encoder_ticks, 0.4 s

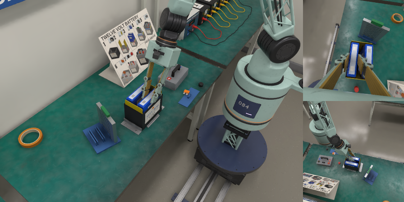R joints 46 25 136 87 18 -129, 536 -365 155, 43 1 -90, 0 -100 -1, 35. Torso joints 56. Base. Camera 1181 75 932, -58 -38 -72, -58 81 3
2566,2337,3591,3040,2255,576,35,56,0,0,2048

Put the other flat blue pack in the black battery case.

2566,2338,3590,3041,2255,575,45,56,0,0,2048
